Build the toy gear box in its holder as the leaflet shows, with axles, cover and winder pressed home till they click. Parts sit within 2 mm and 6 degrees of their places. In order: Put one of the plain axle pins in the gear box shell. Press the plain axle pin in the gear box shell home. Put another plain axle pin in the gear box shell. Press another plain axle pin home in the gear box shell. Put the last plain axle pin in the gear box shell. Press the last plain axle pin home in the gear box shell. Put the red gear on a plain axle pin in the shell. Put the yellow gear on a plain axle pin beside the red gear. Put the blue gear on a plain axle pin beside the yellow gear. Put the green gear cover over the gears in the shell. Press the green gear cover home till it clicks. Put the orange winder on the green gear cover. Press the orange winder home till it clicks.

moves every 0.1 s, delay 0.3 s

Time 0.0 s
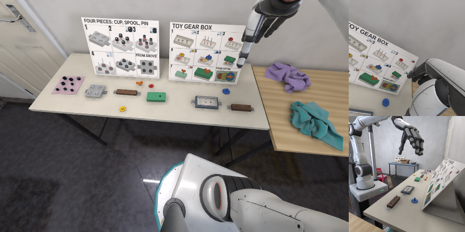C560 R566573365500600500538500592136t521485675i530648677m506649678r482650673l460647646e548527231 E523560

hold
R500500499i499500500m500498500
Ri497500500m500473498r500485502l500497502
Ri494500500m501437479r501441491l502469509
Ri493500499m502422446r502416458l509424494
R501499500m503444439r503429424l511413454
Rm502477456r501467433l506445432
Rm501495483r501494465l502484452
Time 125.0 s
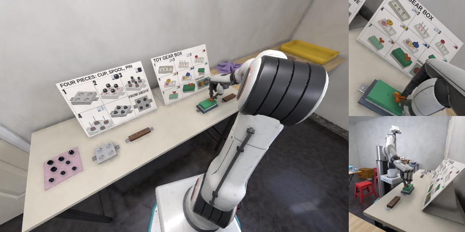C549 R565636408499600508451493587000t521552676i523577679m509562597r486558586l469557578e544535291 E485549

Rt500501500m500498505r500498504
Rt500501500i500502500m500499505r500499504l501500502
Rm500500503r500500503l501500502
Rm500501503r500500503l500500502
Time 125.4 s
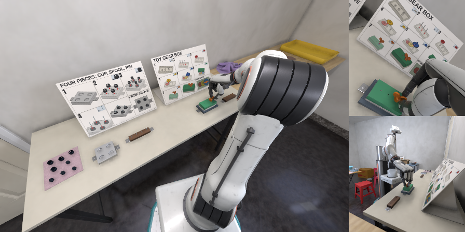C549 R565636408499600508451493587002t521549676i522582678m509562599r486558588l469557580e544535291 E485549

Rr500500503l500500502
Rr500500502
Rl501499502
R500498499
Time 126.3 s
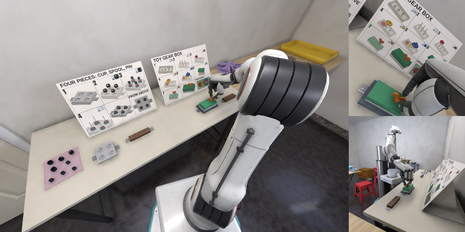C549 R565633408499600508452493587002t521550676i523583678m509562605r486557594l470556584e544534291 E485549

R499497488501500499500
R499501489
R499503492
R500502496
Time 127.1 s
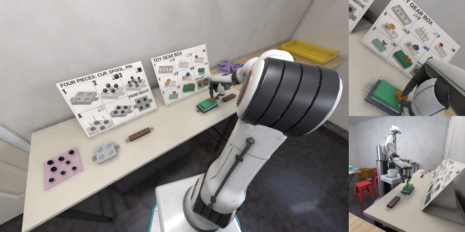C549 R565632403501600509451493587002t521550676i523583678m509562605r486557594l470556584e542533285 E485549

R500500499
hold
R499502499
R499503499
R500505500
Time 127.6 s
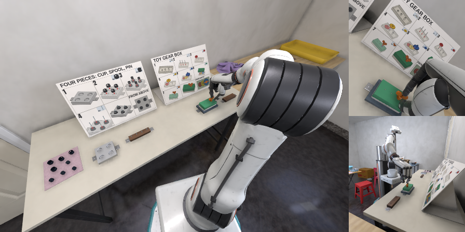C549 R565632403501600509451493587002t521550676i523583678m509562605r486557594l470556584e542533285 E485549

R500508499
R501512499
R501514499
R501515498i499503501
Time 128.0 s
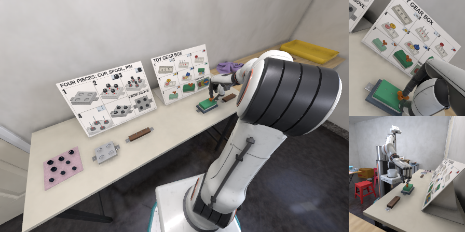C549 R565633403500600509452492587001t521550676i523582678m509562605r486557594l470556584e542533286 E485549

R501515498i499505501
hold
Ri498506502
Ri498507502
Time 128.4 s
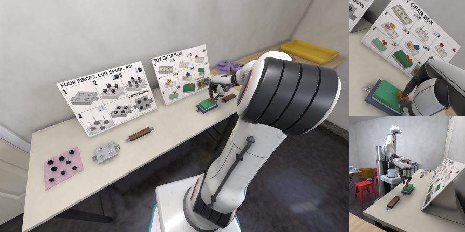C549 R565633404500599511452491587000t521550676i523580677m509562605r486557594l470556584e542533286 E485549

hold
R501511498i498508502
R501505498i498508503
R501499498i498508503
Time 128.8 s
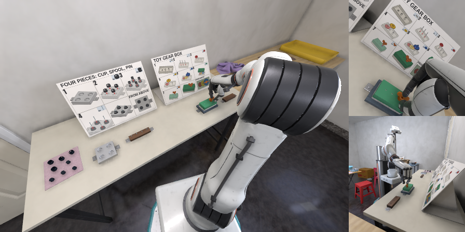C549 R565633404500599511452491587000t521550676i523580677m509562605r486557594l470556584e542533286 E485549

R501493499
R500490500499500499500
R500488500i500497499
R500491500i501495498
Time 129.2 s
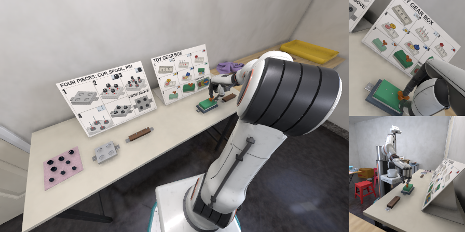C549 R565632403500600509451492587004t521550676i522587680m509562605r486557594l470556584e542533285 E485549

R500495499
R500498499
hold
hold
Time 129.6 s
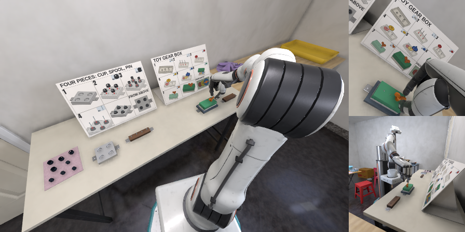C549 R565629403501600509451493587002t521550676i522584678m509562605r486557594l470556584e541532284 E485549

hold
R500487498t500494500i499507500
R502473496t500488500i499512500
R506465491t500483500i499517500
R509466485t500482500i499518500
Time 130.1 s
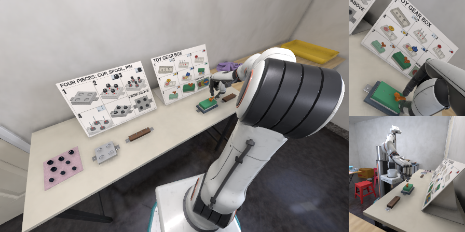C549 R565628403501600508451493587002t521550676i523583678m509562605r486557594l470556584e541532283 E485549

R511468482t500487500
R512472480i500507500
R511477481
R510480483
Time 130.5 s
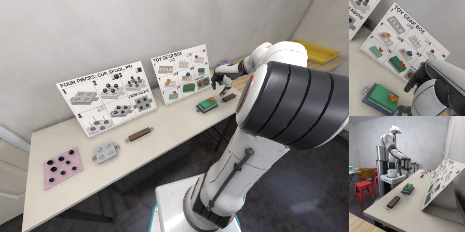C549 R569612397501600509451492587034t521529676i521605678m509562605r486557594l470556584e538531277 E485549

R509484486
R507487489
R504493493
hold
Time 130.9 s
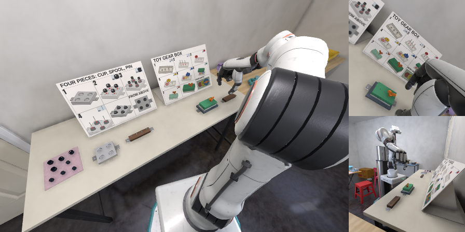C549 R573603390501600510452492587038t521526676i522607678m509562605r486557594l470556584e536530272 E485549

hold
hold
hold
hold
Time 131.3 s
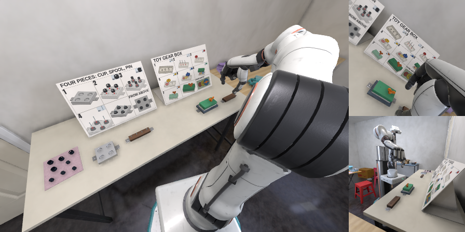C549 R574601388501600509451493587038t521526676i522607678m509562605r486557594l470556584e536530272 E485549

hold
hold
hold
hold
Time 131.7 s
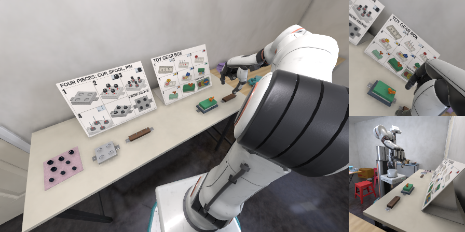C549 R574601388501600509451493587038t521526676i522607678m509562605r486557594l470556584e536530272 E485549

hold
hold
hold
hold
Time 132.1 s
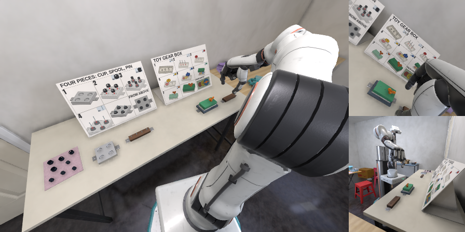C549 R574601388501600508451493587038t521526676i522607678m509562605r486557594l470556584e536530272 E485549

done
